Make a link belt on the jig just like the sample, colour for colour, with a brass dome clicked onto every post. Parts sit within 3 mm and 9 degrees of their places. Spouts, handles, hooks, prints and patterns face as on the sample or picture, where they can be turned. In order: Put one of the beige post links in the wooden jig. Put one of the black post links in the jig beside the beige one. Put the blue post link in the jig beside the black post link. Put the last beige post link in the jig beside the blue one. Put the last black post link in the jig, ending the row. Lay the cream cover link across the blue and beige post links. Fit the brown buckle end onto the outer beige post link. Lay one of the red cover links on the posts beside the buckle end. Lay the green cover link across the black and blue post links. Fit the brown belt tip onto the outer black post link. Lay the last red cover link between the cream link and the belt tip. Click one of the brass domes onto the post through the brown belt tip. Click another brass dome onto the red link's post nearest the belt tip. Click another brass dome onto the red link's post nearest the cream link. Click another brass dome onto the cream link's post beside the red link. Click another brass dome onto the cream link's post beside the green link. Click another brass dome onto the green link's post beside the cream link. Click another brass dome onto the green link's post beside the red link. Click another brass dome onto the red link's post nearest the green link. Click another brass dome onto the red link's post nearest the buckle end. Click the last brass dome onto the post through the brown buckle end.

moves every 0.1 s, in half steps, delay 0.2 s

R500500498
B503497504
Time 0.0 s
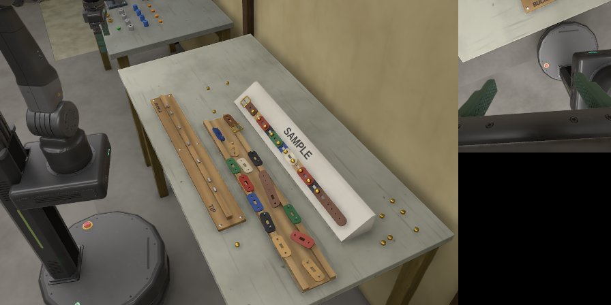C544 R383682578500600500514500401110e352594496

B511489515
B522478530
B532468543
B538462551
B541459555
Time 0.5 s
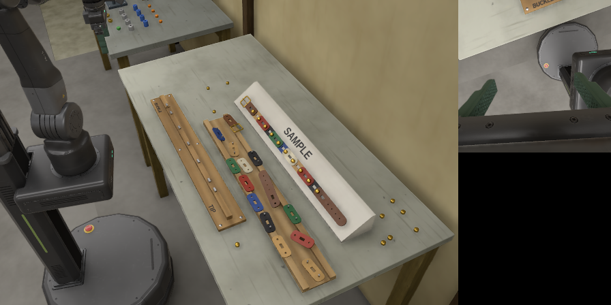C544 R385682576500600499520499402110e357594493

B541460554
B537465549
B529472540
B519481527
B508491512
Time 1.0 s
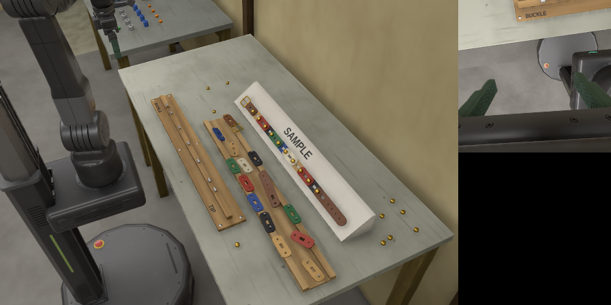C544 R394682566500600500538500407110e382594480

hold
hold
hold
hold
hold
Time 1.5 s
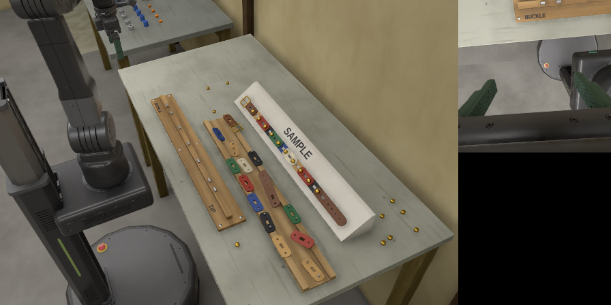C544 R395682566500600500541500409110e388594478

B500498500
B500489500
B500476500
B500463500
B500452500
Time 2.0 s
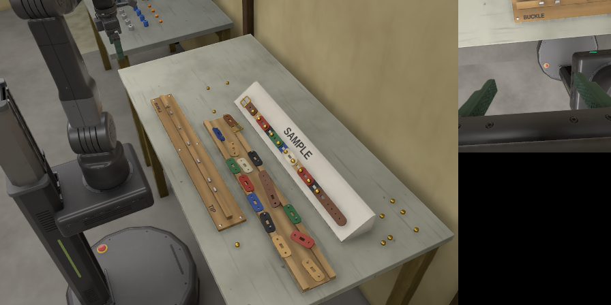C544 R396682564500600499541499409110e389594477

B501444500
B501438500
B501436500
B500437500
B500441500
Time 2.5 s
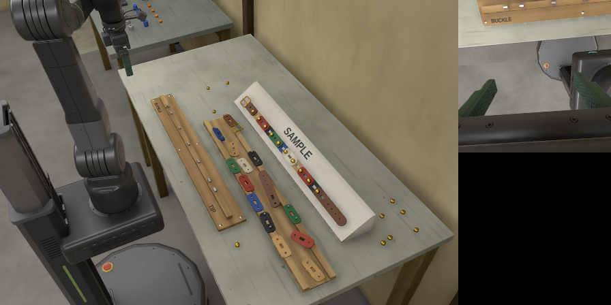C544 R408682537500600500541500409110e400594453

B500448500
B501457500
B500468500
B500481500
hold
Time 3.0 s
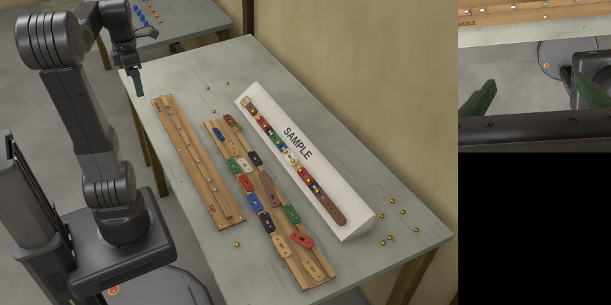C544 R420682511500600500541500409110e412594426

hold
hold
hold
hold
R512508498500502500460
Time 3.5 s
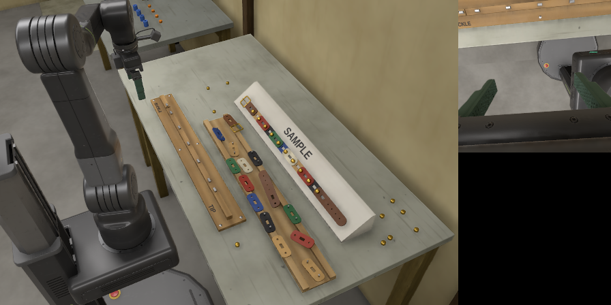C544 R421682509500600500541500409110e414594422

R524520499500502500460
R543536501500506500460
R562552502500508500500
R575562502500510500466
R580568501500510500500
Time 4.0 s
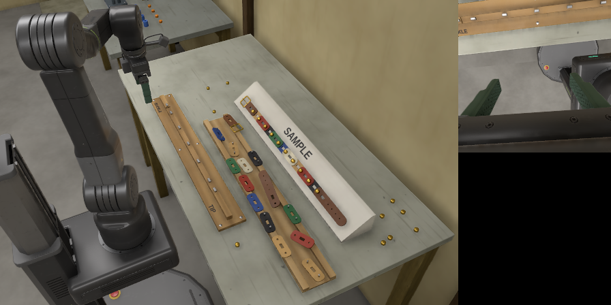C544 R428688509500600500538500408087e414594424

R582568500501510498500
R582570500501510498500
R582570502501510498500
R582570500501510498500
R582568500501510498500
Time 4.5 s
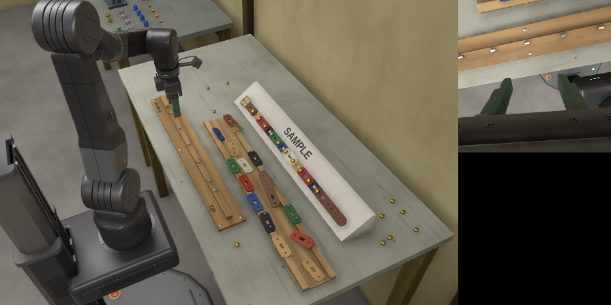C544 R449706510499600500529500404064e416595439

R582568500501512498500
R582570502501512498500
R582570502501510498500
R582568502501510498500
R582568502501510498500
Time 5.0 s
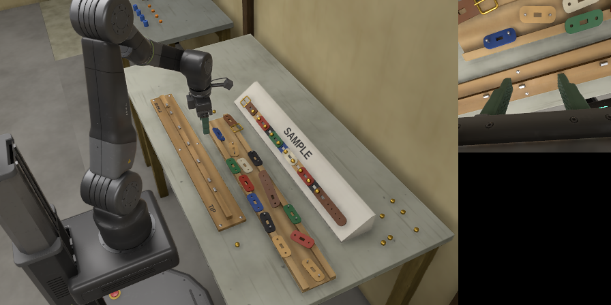C544 R471725510500600500519500402064e428600458

R574568501500510500500
R563564501500508500500
R541548500
R520532500501502498500
R505514498
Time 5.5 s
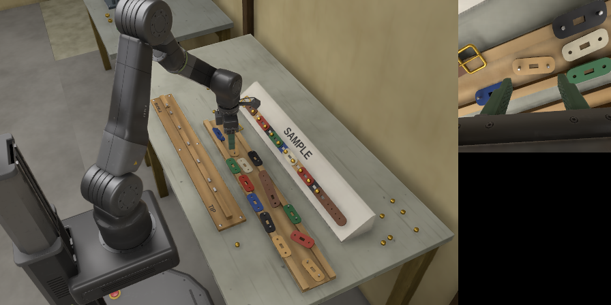C544 R490743511499600499511500401064e445610474

hold
hold
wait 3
R497498497
hold
hold
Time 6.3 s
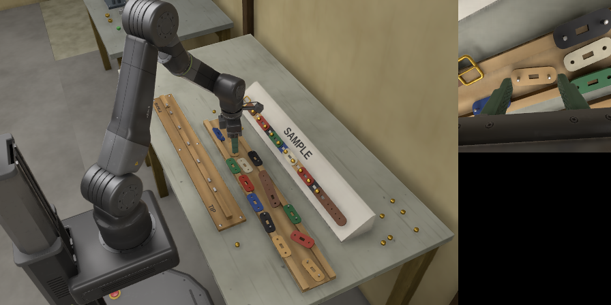C544 R492746511500600500511500401064e449613477

R498498499
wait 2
R498508499
R497518501
R498524499
R498520499
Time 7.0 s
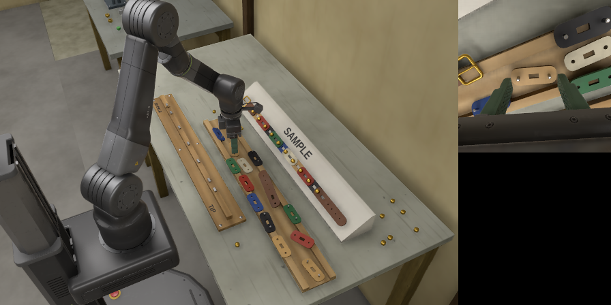C544 R491748511500600500511500401064e449613477

R499512497
hold
hold
R499498497502500501460
R499498497502500501460
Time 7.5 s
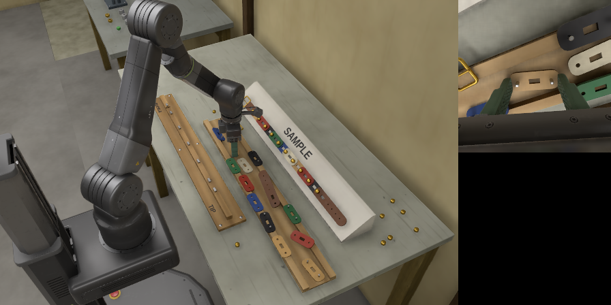C544 R491751511500600500511500401064e450615480

R499498497500500500460
hold
R500498500501500498460
R500498500501500498490
R499496497500500500490
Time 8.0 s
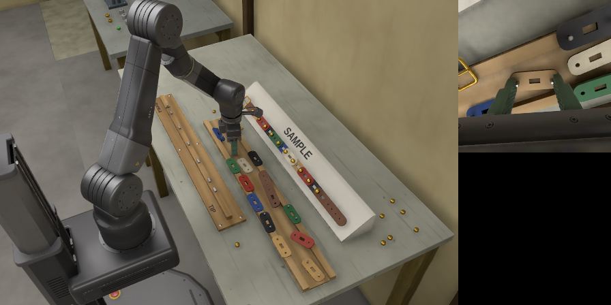C544 R491751511500600500511500401051e450615480

R499484497500500500490
R498470499
R492460503500498500500
R483456510
R460464529500494500500
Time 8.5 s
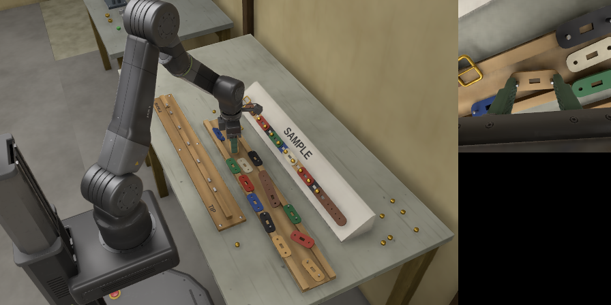C544 R491747511500600500511500401051e449614478

R435476551500490500500
R419488563500488500500
R412494569502486501500
R410496568502486501500
R410498568499488502500
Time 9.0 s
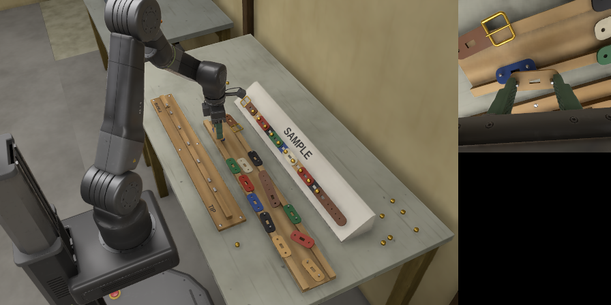C544 R476740523501600500519500402051e439610478

R409498570499486502500
R409496570502486501500
R412494569502486501500
R413496567502488501500
R415498566502488501500
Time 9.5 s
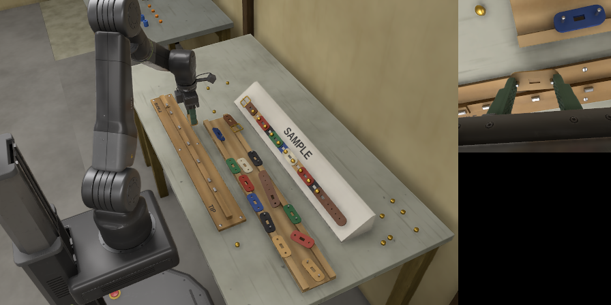C544 R452740543500600500531500405051e426612486

R422498560502488501500
R445502544499492502500
R468504525499496502500
R487504510
R496500500502498501500
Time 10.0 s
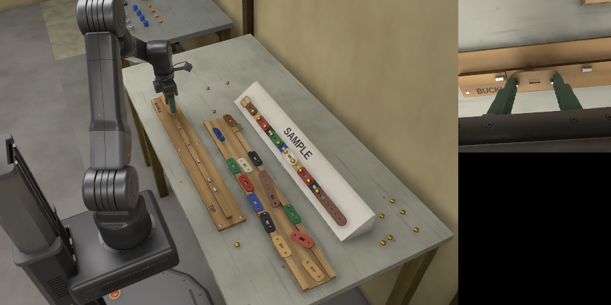C544 R433740558500600499540499408051e416616493

hold
R501498498
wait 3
R503500499
hold
hold
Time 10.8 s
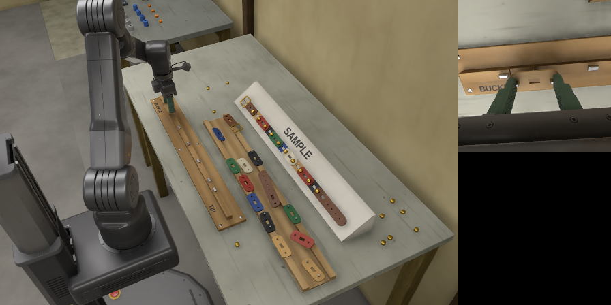C544 R432740559500600500541500409051e415617494

hold
R500500500
R500504500
R500518500
R500528500
R501528498
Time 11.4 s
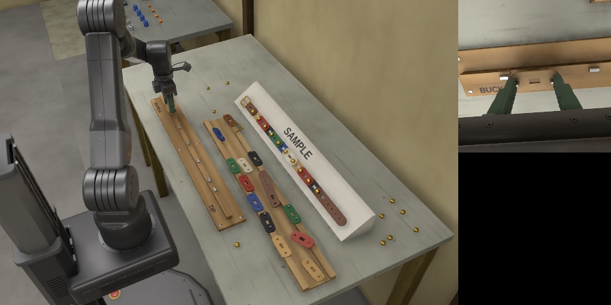C544 R432741559500600500541500409051e415618495

R501520498
hold
R501502498
hold
hold
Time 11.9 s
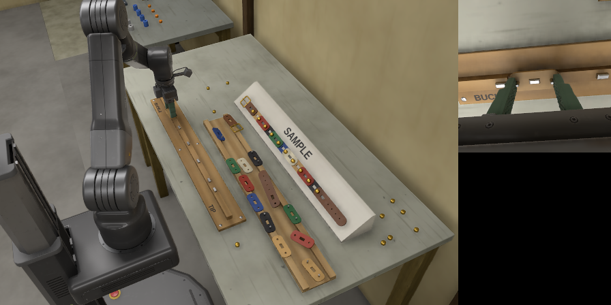C544 R432747559500600500541500409051e415620498

R501498498
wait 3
R501500498500500500510
R501500498500500500507
hold
hold
R500494500
R500484500
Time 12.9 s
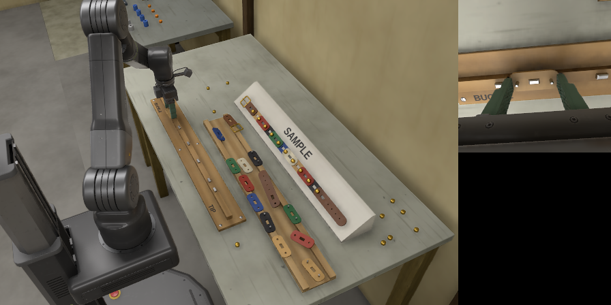C544 R433747559499600500541500409061e415621498

R506474492
R522472479501502498500
R542476461501504498506
R565486445
R577494435500502500500
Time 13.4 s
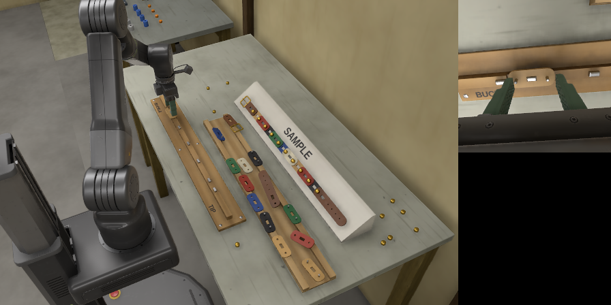C544 R435743558500600500540500409058e416618495

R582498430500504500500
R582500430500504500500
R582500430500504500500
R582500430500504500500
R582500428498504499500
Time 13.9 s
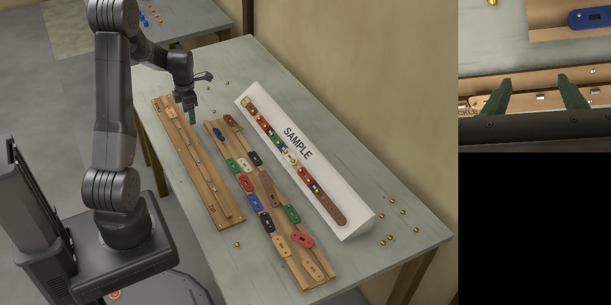C544 R454741541500600501537501407064e426613486

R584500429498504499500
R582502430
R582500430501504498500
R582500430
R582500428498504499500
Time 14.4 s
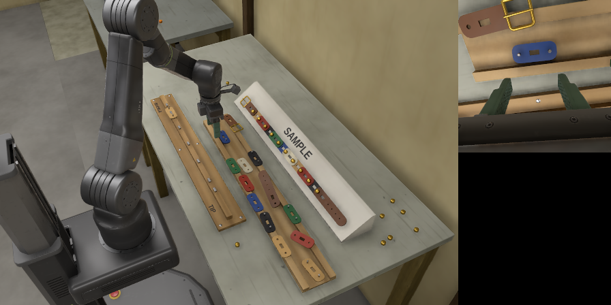C544 R477741523499600500534501406064e438611479

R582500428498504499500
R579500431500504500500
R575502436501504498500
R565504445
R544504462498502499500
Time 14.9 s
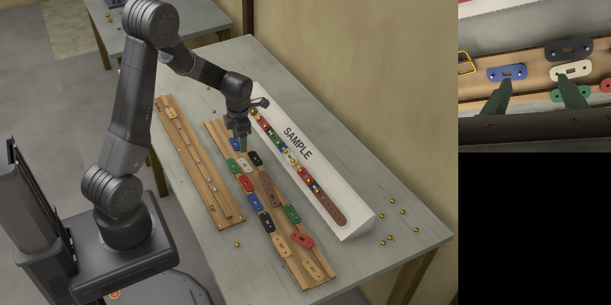C544 R499742505499600501531501405064e451611472

R522504479
R508504491
hold
hold
hold
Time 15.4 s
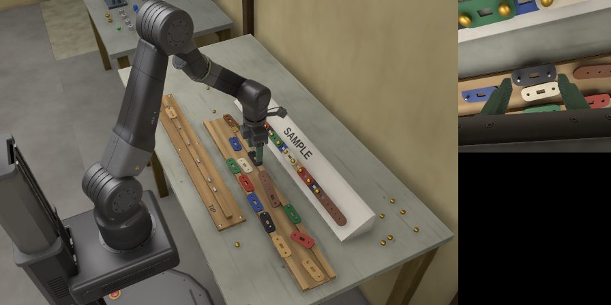C544 R509743496499600500529500404064e458613469

hold
hold
R496498498
hold
R496498498
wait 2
R498502499500494500500
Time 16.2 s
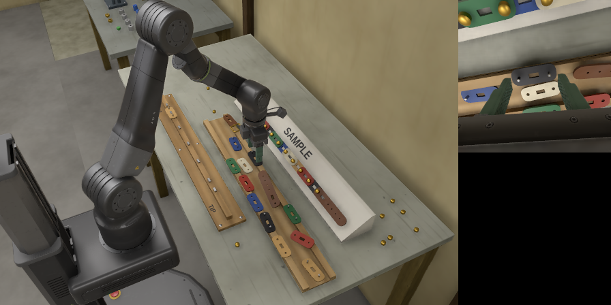C544 R509743496500600500529500404064e457613469

R498506499500488500500
R498512499501486498500
R498516499501488498500
R498518499
R498516499
R499510497
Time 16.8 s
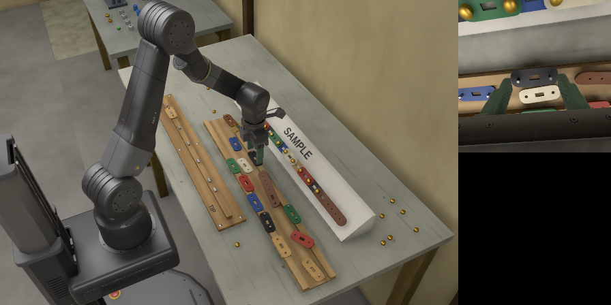C544 R509746496500600500538500407064e459614470

hold
hold
R498498499500500500460
R498498499500500500460
R498500499500500500460
hold
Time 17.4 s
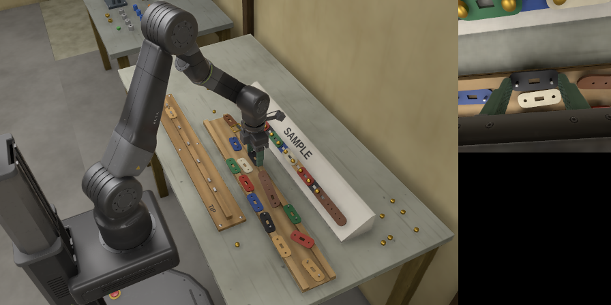C544 R509748496500600500538500408064e460615471

R499498497502500501460
R499498497502500501490
R499498497500500500490
R498490499500500500490
R495480502500500500500
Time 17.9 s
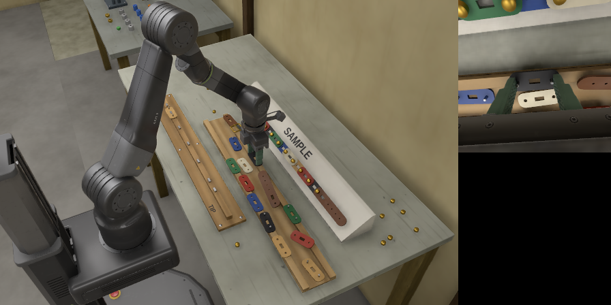C544 R509748496500600501538501408051e460615471

R476476511
R454478526
R431482540500498500500
R415484551
R407486556
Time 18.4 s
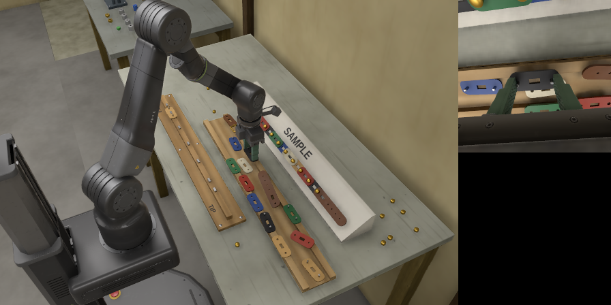C544 R504744499500600500538500408051e455612471

R404488557
R404490557
R407492556502498501500
R405494555
R405496555
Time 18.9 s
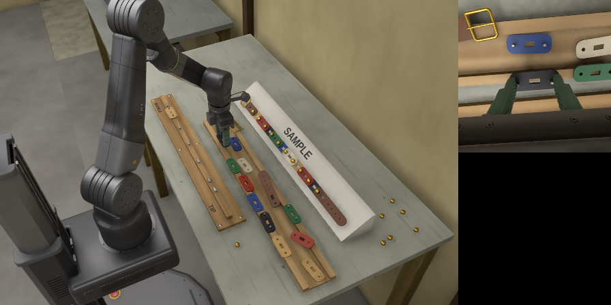C544 R480741514500600500539500408051e440609475

R405496555
R407496556499498502500
R412498554
R421504547502498501500
R446512531
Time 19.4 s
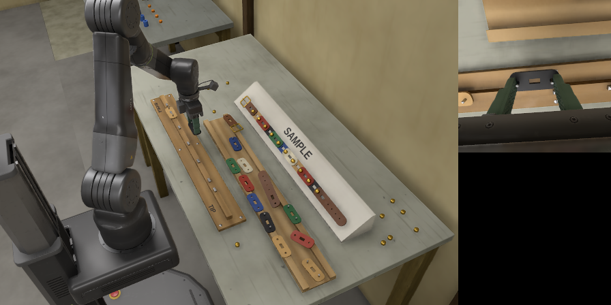C544 R455740530500600500540500408051e426609480

R471516516
R489510506
hold
hold
hold
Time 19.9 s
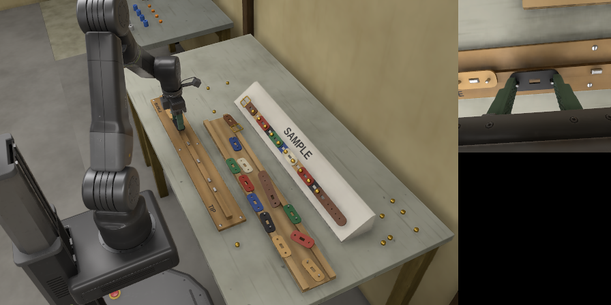C544 R442743537500600500541500409051e420611485

hold
hold
R503500497
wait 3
R501500498
R501504498
R498510499
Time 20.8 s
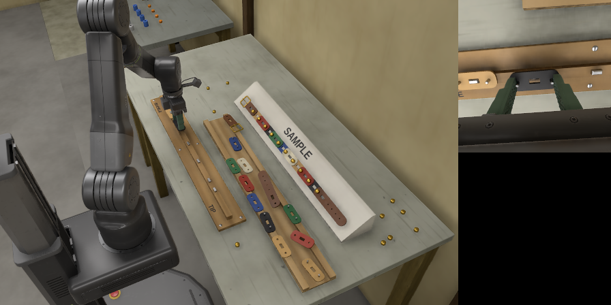C544 R442743537500600500541500409051e420611485

R498514499
R501516498501500498500
R502516496
hold
hold
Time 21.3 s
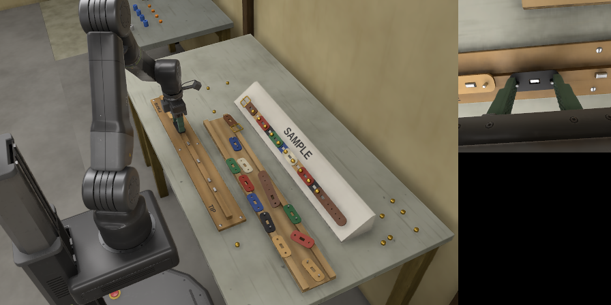C544 R442746537501600501541500409051e420612487

hold
R501502498500500500510
R501502498500500500507
hold
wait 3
R501494498
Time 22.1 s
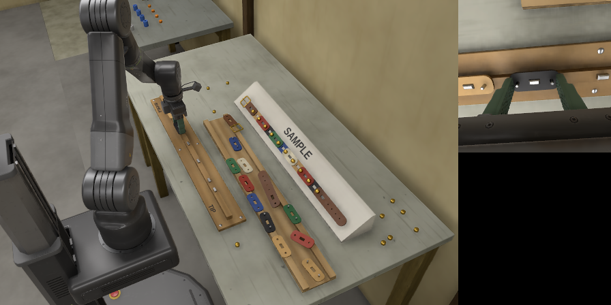C544 R442747537501600501541500409058e420613488

R501482498
R510472498500500504500
R524470495497500512500
R547476492492500518505
R570488488487502525500
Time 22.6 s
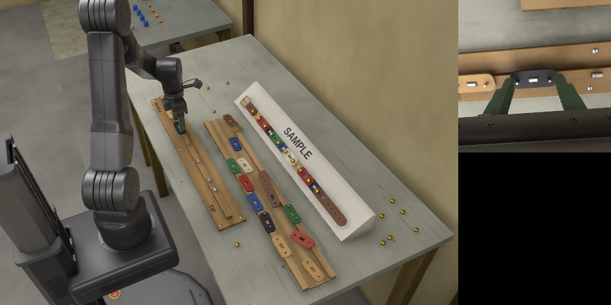C544 R444743537499600500541501409058e421612486

R586496486485502531500
R591500486486500533500
R591500486486500533500
R589498485484500532500
R581502484485500531500
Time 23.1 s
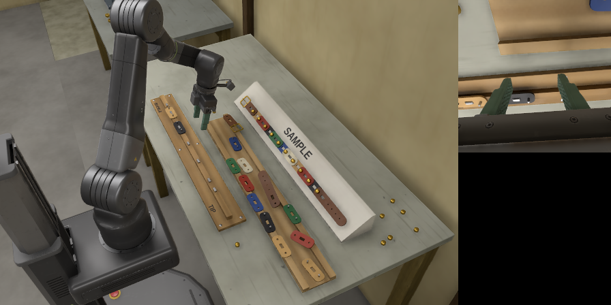C544 R464741535473596489540501409063e438617489

R565508484488502528500
R543512486491502520500
R515516489495500511500
R499516491
hold
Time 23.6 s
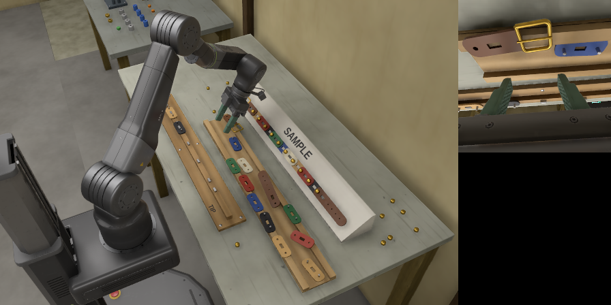C544 R481743531450584479539501408063e459631495

hold
hold
R502494494500500496500
R507490490502502490500
R511490483508502482500
R517494475511502474500
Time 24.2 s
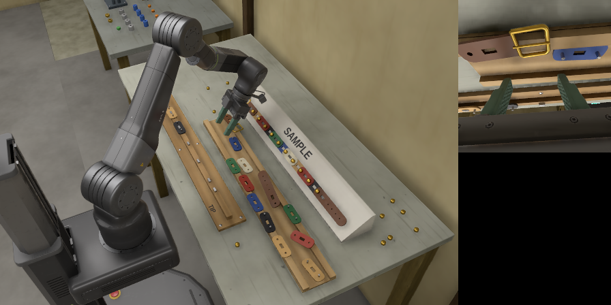C544 R481745530451585479540500408063e460632495

R521498472511504470500
R522502473511504468500
R524502473513504469500
R522500473513504469500
R522502473513504469500
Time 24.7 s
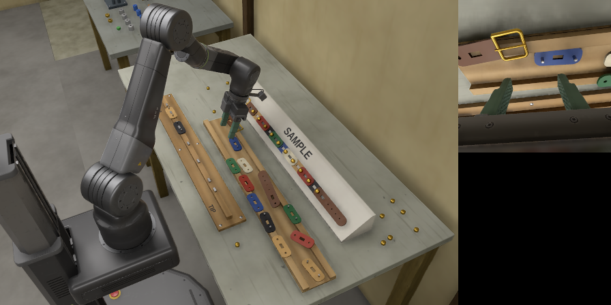C544 R486744525471595488537499407063e454622488

R522504474512504471500
R517506481509504478500
R509508489506502485500
R503504493
R500500496
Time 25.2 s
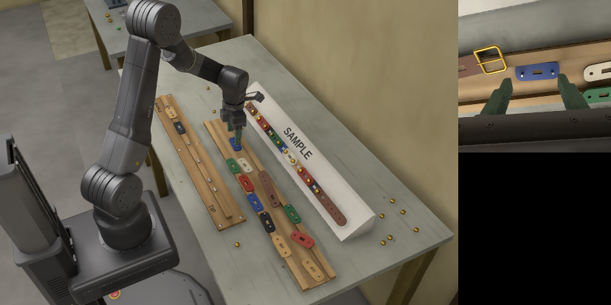C544 R492745519496600499533500406063e449615481

hold
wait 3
R497500497
hold
hold
hold
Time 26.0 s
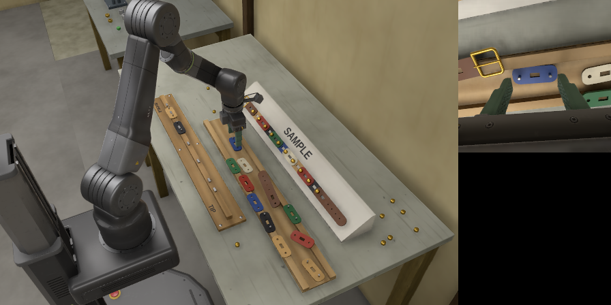C544 R493746518499600500533500406063e449615480

R501510498
R501520498
R499524497
R499520497
hold
R498502499
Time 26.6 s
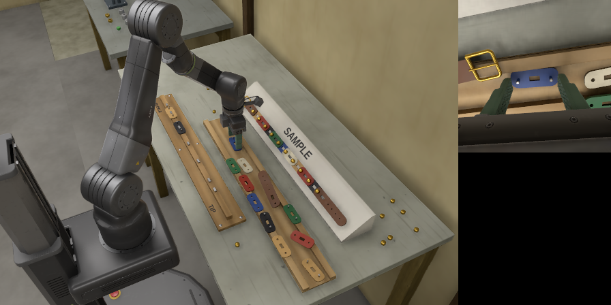C544 R493750518499600500533500406063e450617482

R498498499501500498460
R499498497501500498460
R499498497500500500460
R499498497500500500460
R501498498500500500490
